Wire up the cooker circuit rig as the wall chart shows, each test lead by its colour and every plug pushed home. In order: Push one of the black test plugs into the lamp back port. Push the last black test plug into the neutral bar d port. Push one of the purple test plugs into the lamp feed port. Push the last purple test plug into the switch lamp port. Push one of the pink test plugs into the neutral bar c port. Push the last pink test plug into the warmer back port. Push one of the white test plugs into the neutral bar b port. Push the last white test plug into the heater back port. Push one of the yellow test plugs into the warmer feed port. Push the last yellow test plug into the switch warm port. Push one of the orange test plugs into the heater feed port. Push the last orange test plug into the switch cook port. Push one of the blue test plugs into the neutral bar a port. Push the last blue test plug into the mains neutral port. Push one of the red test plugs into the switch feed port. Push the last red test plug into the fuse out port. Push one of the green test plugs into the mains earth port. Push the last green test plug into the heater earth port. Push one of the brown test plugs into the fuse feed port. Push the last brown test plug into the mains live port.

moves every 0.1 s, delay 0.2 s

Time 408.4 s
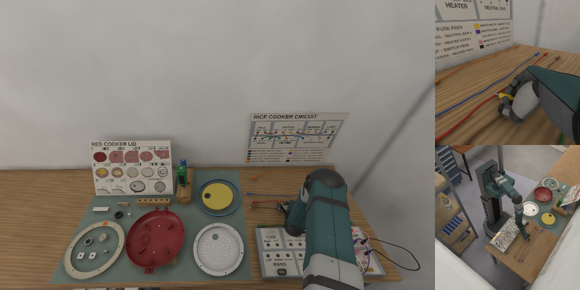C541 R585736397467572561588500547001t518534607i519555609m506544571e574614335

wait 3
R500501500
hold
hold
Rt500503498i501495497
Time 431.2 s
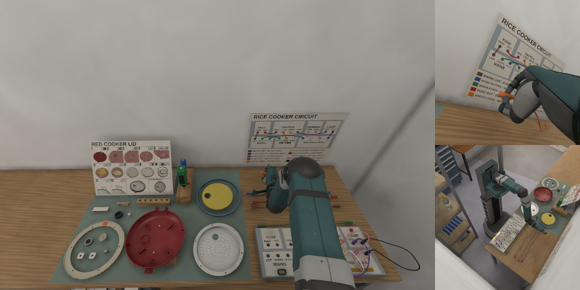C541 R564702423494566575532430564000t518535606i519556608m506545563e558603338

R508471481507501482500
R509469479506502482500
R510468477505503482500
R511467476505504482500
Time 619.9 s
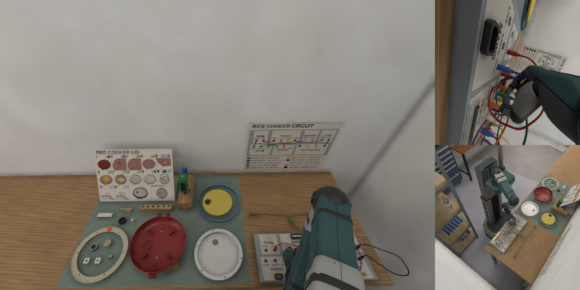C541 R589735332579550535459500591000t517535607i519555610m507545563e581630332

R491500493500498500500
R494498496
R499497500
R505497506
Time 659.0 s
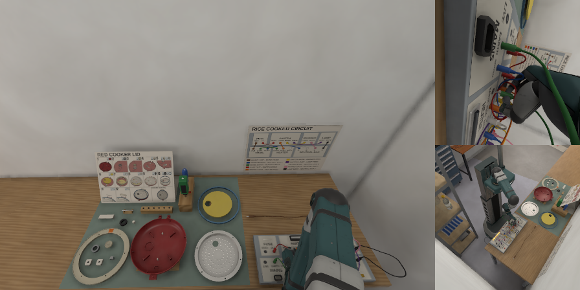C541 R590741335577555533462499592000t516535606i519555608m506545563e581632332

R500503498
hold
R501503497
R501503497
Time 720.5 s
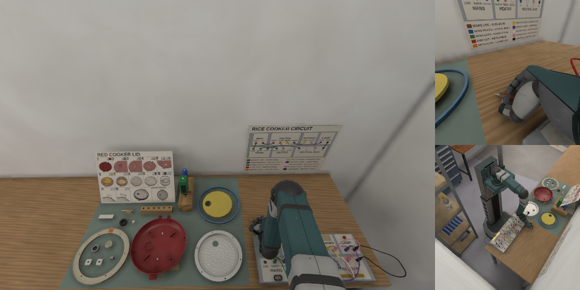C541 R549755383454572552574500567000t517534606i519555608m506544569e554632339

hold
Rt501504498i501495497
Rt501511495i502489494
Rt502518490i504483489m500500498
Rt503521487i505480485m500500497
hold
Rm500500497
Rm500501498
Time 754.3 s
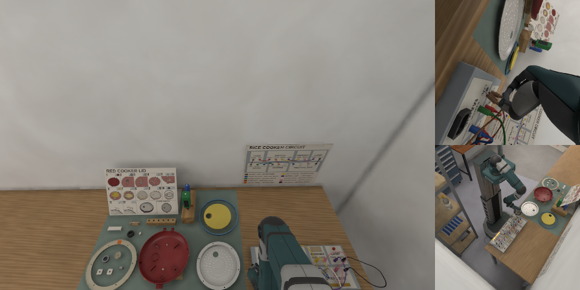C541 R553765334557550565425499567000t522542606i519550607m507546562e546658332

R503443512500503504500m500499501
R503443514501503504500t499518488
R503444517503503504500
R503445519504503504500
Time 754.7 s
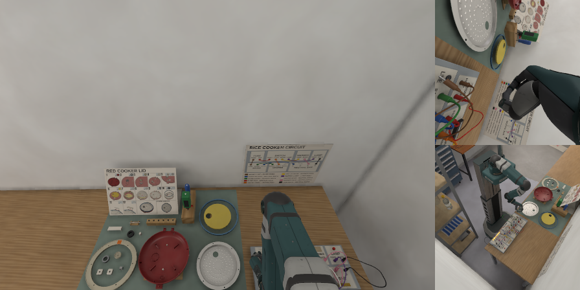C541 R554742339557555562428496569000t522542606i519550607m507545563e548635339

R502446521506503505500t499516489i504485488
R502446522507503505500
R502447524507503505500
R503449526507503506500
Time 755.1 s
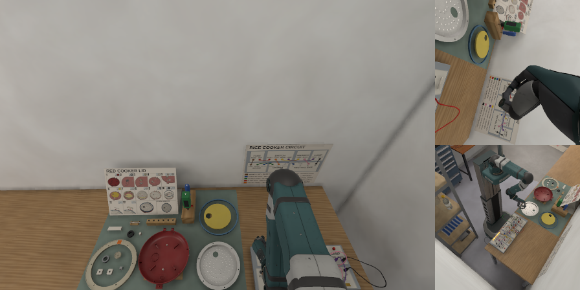C541 R554719347555555563432487572000t522542606i519550608m507545563e548611340

R503464529505504510500
R503483533501506514500
R503503534497507517500
R502517532495507518500
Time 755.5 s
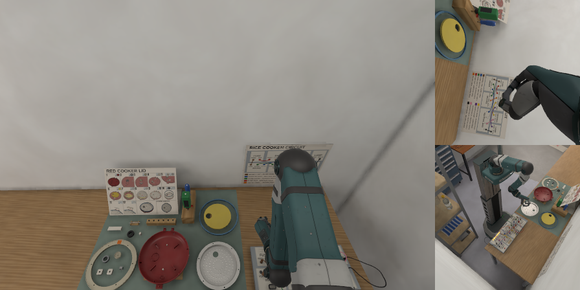C541 R555702358552557564438474574000t522542606i519550608m507545563e550592336

R502524530494507517500
R502525529494508517500
R502525529493508517500
R502525529493509517500
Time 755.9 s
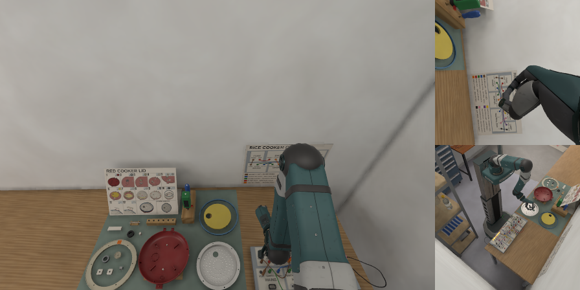C541 R556709371542573554454466582000t522542606i519550608m507545563e551592335

R502526528494509517500
R501527527494509517500
R502529525494510516500
R503531522494510516500
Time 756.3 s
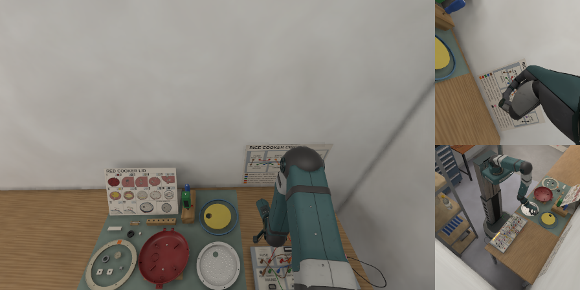C541 R557721382529586542474465590000t522542606i519550608m507545563e553597337

R504534519494511516500
R504536516494511515500
R504538515494511515500
R504539514494512515500
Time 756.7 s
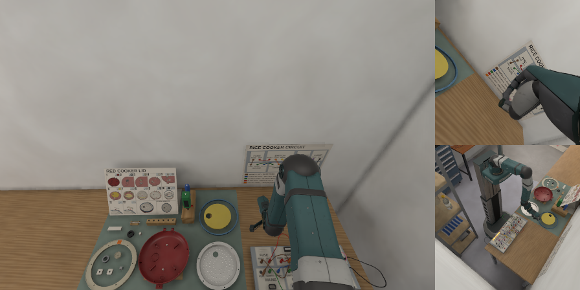C541 R557735391513594531496469595000t522542606i519550608m507545563e555607339

R504540513495512514500
R505540513495512514500
R505540513495513514500
R505540513495513514500
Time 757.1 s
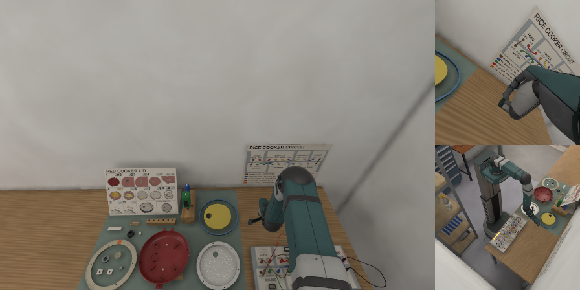C541 R558752397498598522519479596000t522542606i519550608m507545563e556623340

R505540512495514513500
R506540513495514513500
R502539512496511510500
R496538511497506507500
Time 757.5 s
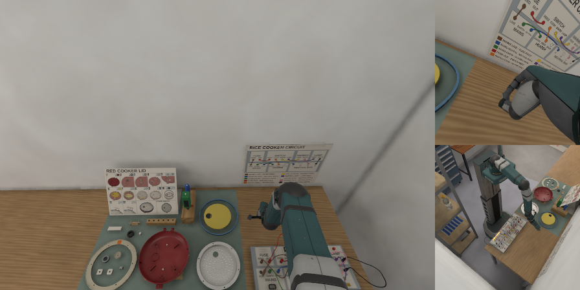C541 R559769402482597516540492591000t522542606i519550608m507545563e557640337

R491533509
R489527508500499501500
R490519506500498500500
R491513505500498500500
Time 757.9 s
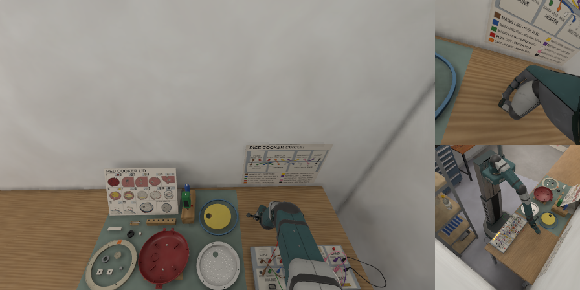C541 R557784407474596514548500588000t522542606i519550608m507545563e555659331

R494506503t498511492i502490491m500500502
R498502501t497500498i500502497m500497504
Rt496488500i498513500m500498507
Rt496487501i498515501m499500509
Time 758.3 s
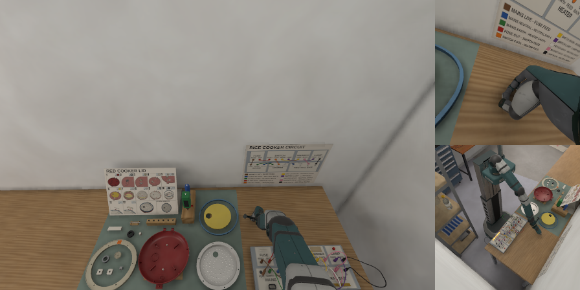C541 R554789408474596513546501589000t522542606i520551607m507544564e553665328

Rt498488502m499503505
Rt499494501i499505500m500501504
Rm500500502
hold
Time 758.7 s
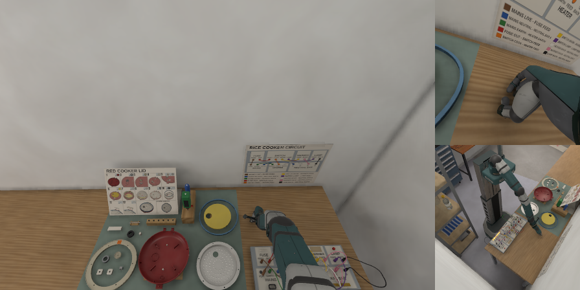C541 R554789408474596513546500589010t518530606i518566608m506544573e553665328

hold
R500499500
R501491499
R502481499
R509475493500500499500
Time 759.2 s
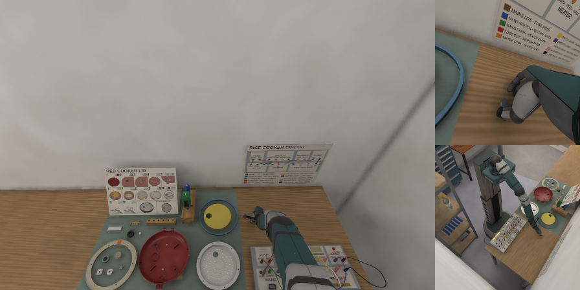C541 R554787408474596513546500589012t517528606i517566608m506543574e553663329

R516474486499500498500
R516479485498500498500
R513486489498500498500
R507493494
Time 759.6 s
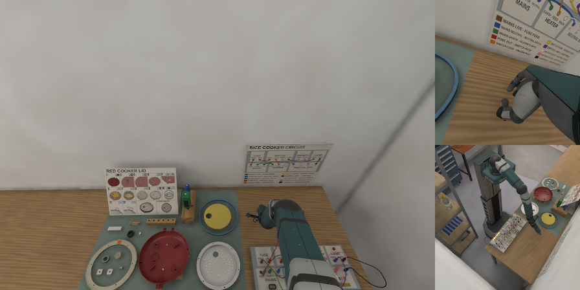C541 R559777404476596513546499589012t517528606i517566608m506543574e557647335

hold
hold
hold
hold
R498494493501496497500
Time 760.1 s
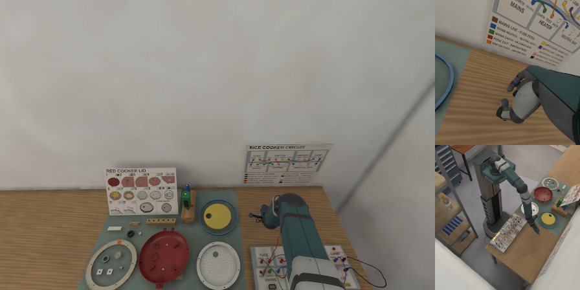C541 R561776402477597512546500589012t517528606i517566608m506543574e558644336

R496486485502492494500
R494479478502489491500
R492476474502487489500
R491475472503485488500
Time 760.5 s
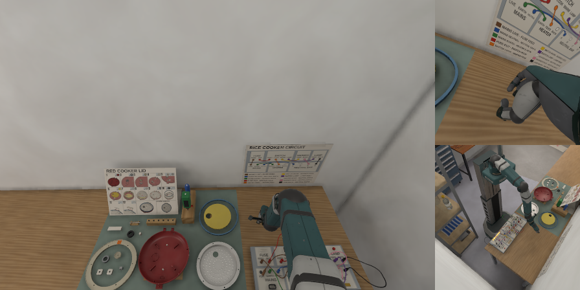C541 R560771397484598512537495593012t517528606i517566608m506543574e558637338

R491475472503485487500
R491475471502485487500
R491475471502485487500
R491475471503486487500
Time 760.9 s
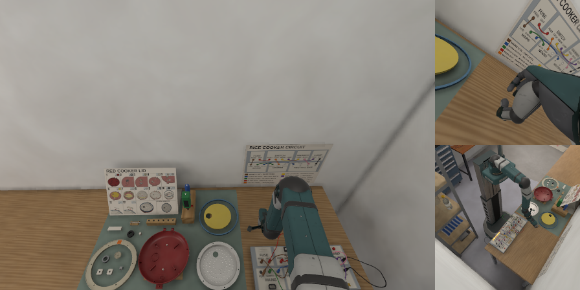C541 R557760385499599514515486598012t517528606i517566608m506543574e556624340

R492476472503486487500
R492478472503486487500
R493480471503486486500
R494484471503486486500
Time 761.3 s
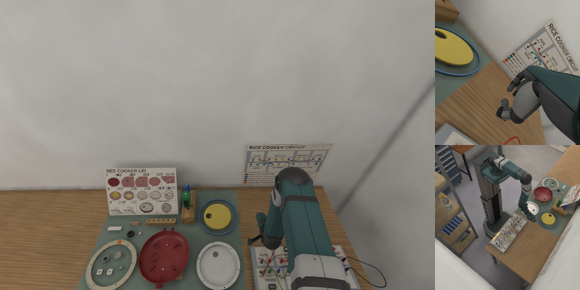C541 R554750373515597520492481598012t517528606i517566608m506543574e553615340

R496490470503487486500
R498497470503488485500
R500503469504488485500
R502507469504488484500
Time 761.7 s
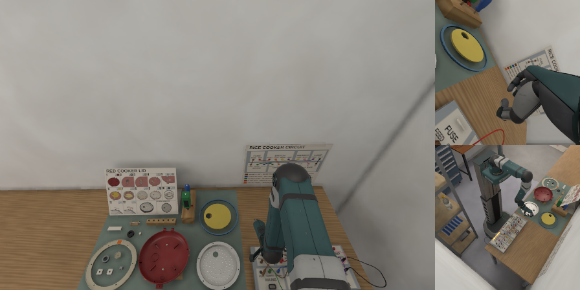C541 R553744361530591529469481593012t517528606i517566608m506543574e551615340

R503508469504489484500
R503509469504489484500
R503509469504490484500
R503509469504490484500
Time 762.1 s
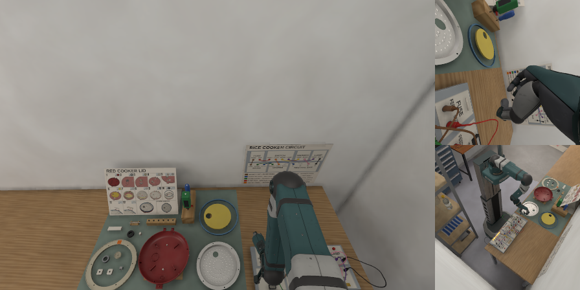C541 R555747349544581540450485585012t517528606i517566608m506543574e551626340

R503510468504490483500
R503512468504490483500
R503516471503491484500
R502525479502494489500
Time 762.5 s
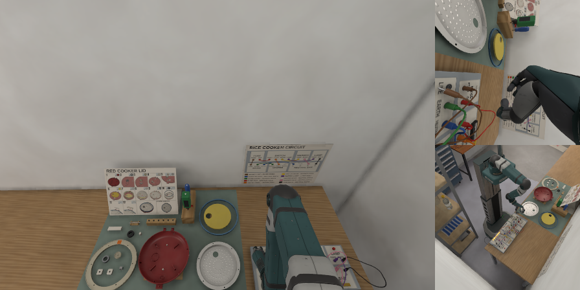C541 R556751336555566551436494576012t517528606i517566608m506543574e551641338

R502532488501497494500
R501529495501499497500
R500520499
R500510500
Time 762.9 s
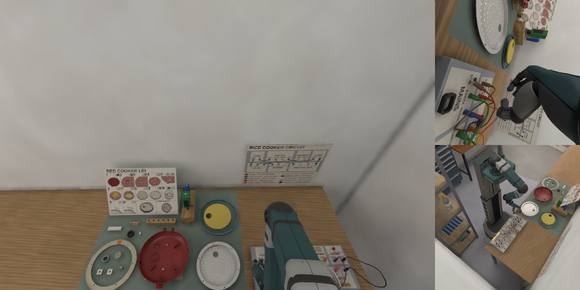C541 R557762330559558556431500573012t517528606i517566608m506543574e551655333

hold
R500501500
hold
hold
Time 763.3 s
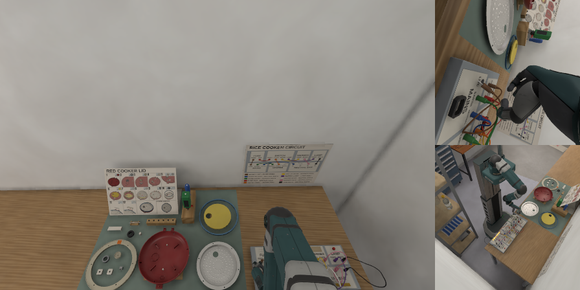C541 R557764330559558556431500573012t517528606i517566608m506543574e551657332

hold
R499500500496501503500
R498500500492502505500
R497501501489504507500
R497501501487505509500
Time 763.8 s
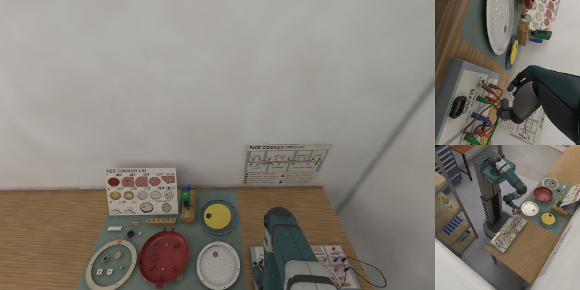C541 R557765330558561553432501573012t517528606i517566608m506543574e551654333

R497501501485506509500
R497501501485506509500
R496502501485507509500
R496502502484508509500
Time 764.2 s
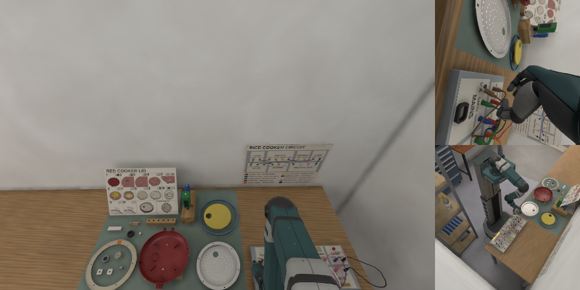C541 R555766330553576536437507577012t517528606i517566608m506543574e550644337

R496502502484508508500
R496502501485508507500
R497504501485508506500
R497507502486508505500
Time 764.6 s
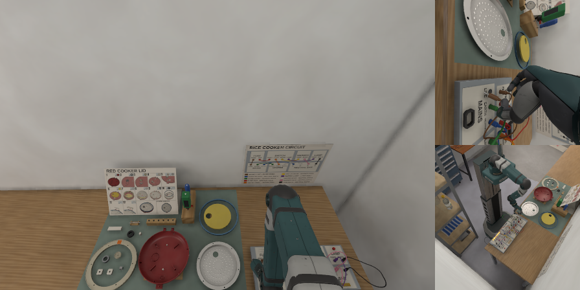C541 R553767329546588513444517581012t517528606i517566608m506543574e550633339

R499513502491506503500
R502519502496503501500
R506518502498502500500
R509513503499501499500
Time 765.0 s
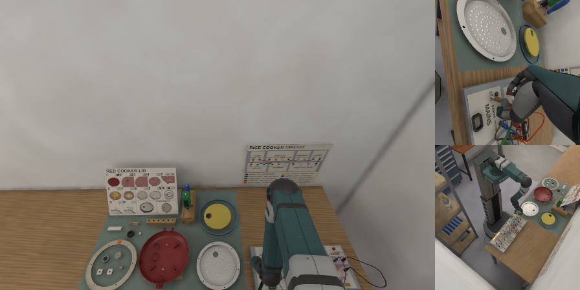C541 R553772329541591495450527582012t517528606i517566608m506543574e551632339

R510509503499501499500
R509506503
R505503502
R502501501500500500500
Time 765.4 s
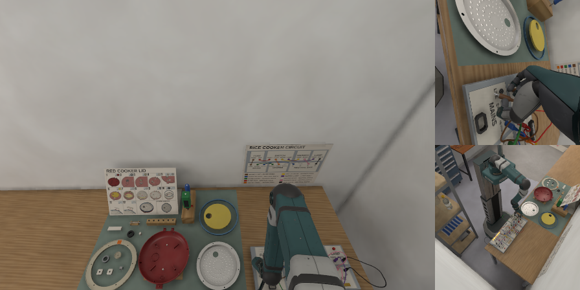C541 R556777330541591492452529583012t517528606i517566608m506543574e554635339

hold
Rt500505500i500495500
hold
hold
Ri500495500
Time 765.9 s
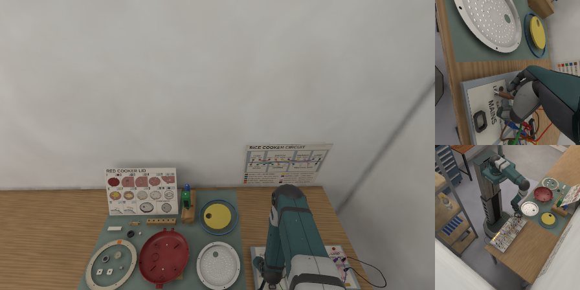C541 R557777331542591492452529583009t517530606i518564608m506543574e555636338

Rt500501500i500495500
Rt500501500i500495500
Rt500503500i500495500
Rt500502500i500499500
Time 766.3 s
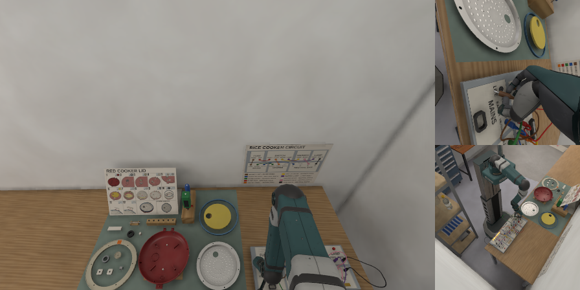C541 R557777331542591492452529583003t517533607i518558608m506543574e555636339

Rt501501499i501498499m500500499
Ri501498498m500500497
Rt501502499i501496498
Rt500502499i500497499m500500497
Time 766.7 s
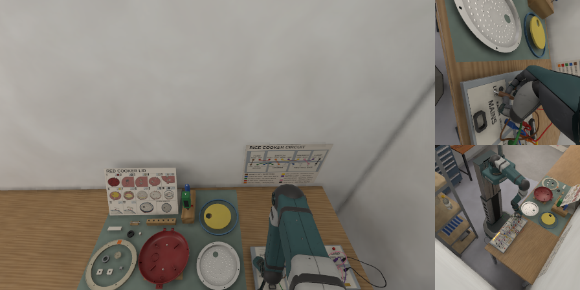C541 R557777331542591492452529583001t518534607i519557608m506543574e555636339

Rm500500497
hold
Rm500500498
hold
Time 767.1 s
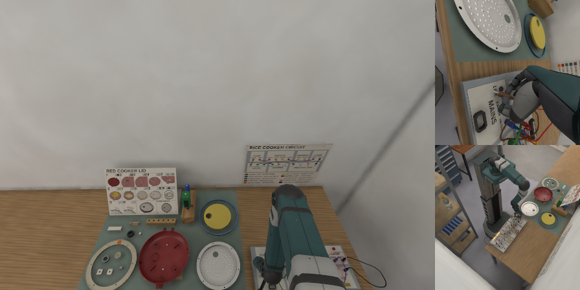C541 R557777331542591492452529583001t518534606i519556608m506544570e555636338

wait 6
Rt500507497i501493496
Rt502514493i503487492m500500499
Rt502520488i504482487m500501498
Rt502520487i504481486m500500497
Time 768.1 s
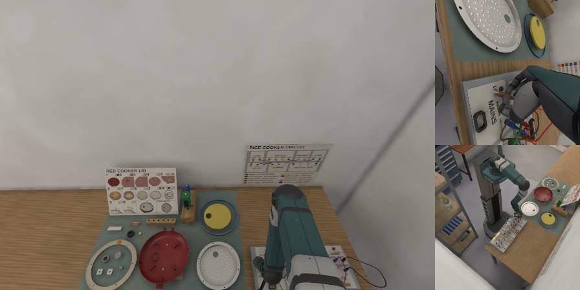C541 R557777331542591492452529583000t518534606i519556608m506544568e555636338

Rt502517490i504483489m500500497
Rt501513493i503487492m500500497
Rt501509495i502490494m500500497
Rm500501498
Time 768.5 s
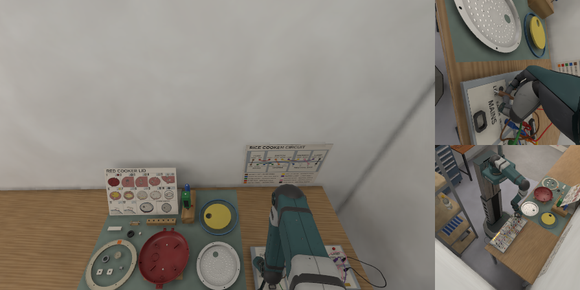C541 R557777331542591492452529583000t518535606i518556608m506544565e555636338

hold
hold
hold
R500499500
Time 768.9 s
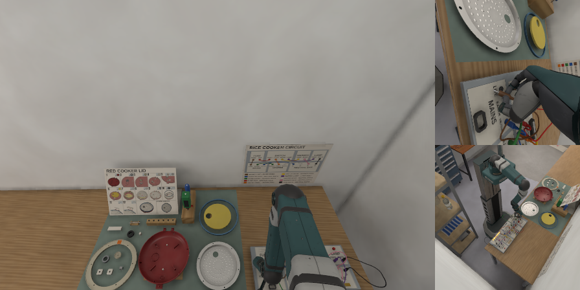C541 R557777331542591492452529583000t518535606i519556609m506545563e555636338

R500493500501499500500
R500486500503498499500
R499484500507495497500
R498487500511492495500
R498488500514491494500t500511495i502489493
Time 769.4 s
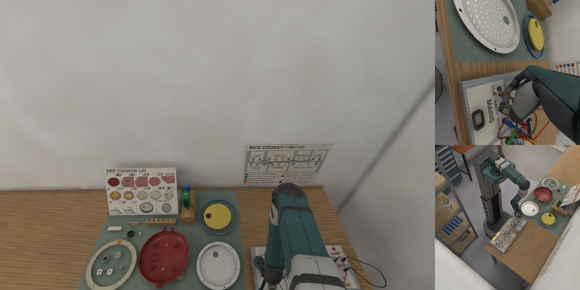C541 R557774331543590496451527583000t518535606i519556609m506545563e554633339

R498489500515491493500t501513493i503487491
R498490500515491493500t501515492i503485490
R498492500515491492500t502517490i504483488
R498496501515491492500t502518489i504482487
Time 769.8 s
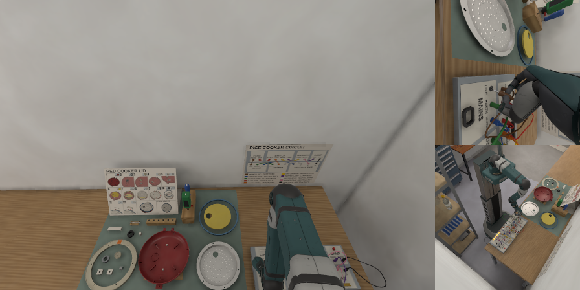C541 R556768332550585519442516580000t518535606i519555608m506545563e552638338

R498501501515491491500t503520487i505480485
R498503500515492491500t502520487
R498503500515493492500
R498503501514494492500
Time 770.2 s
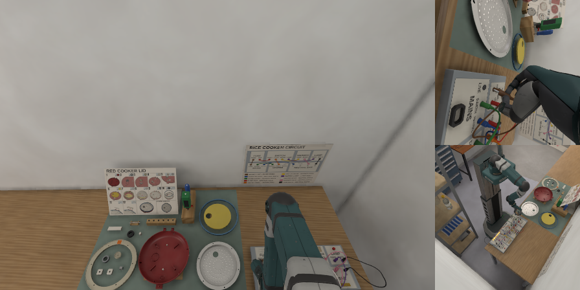C541 R556767333555572542434507575000t518535606i519555608m506545563e550649335

R498502501513494492500t502517490i504483488
R498502500510496494500t501514492i503486490
R499501500506498497500t500509495i502489493m500501499
R500501500503499498500i502490493
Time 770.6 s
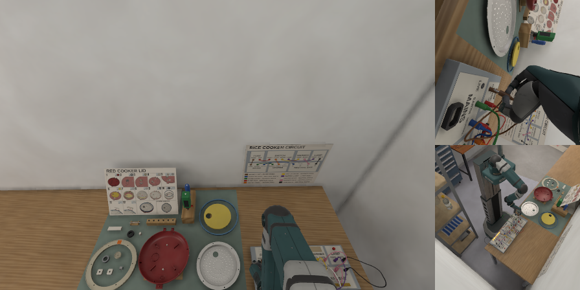C541 R555767334558556559428501569000t518535606i519555608m506545563e548659331

hold
hold
hold
hold
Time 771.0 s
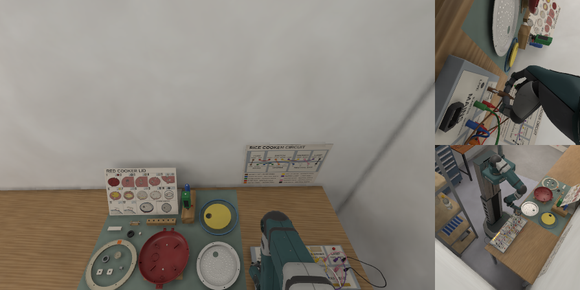C541 R555767335559552562427500568001t517535607i522555608m506546562e548661330

R499488502500500501500
R499474504499501502500t502510495m500499501
R499459507499501502500
R500451508500501503500t503512494i500488492
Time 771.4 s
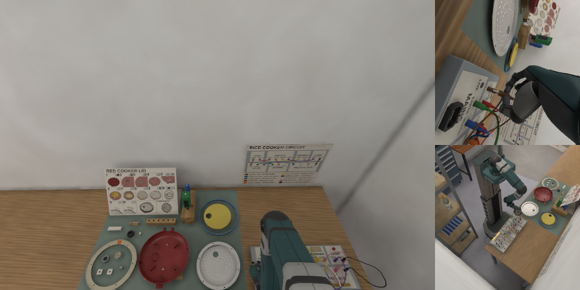C541 R555764335558552562427499569000t517535606i522555608m506546562e548656332

R500446510501501503500t503514493i500487491
R500445511502502503500t503516491i501485489
R501446514503502503500t503518490i504483488
R501447517504502503500t503519488i504482486
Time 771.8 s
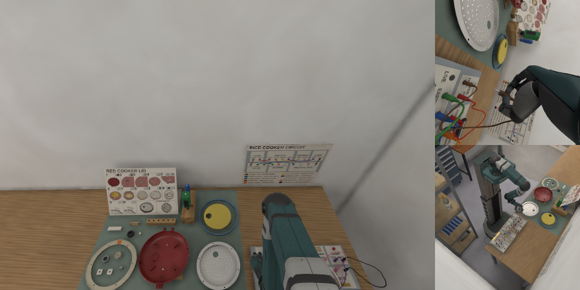C541 R554744338557555561428497570000t518535606i519555608m506545563e548636339

R502447519505502504500t503520488i504481486
R502448521506503504500i504481485
R502449522506503504500
R502450523506502505500
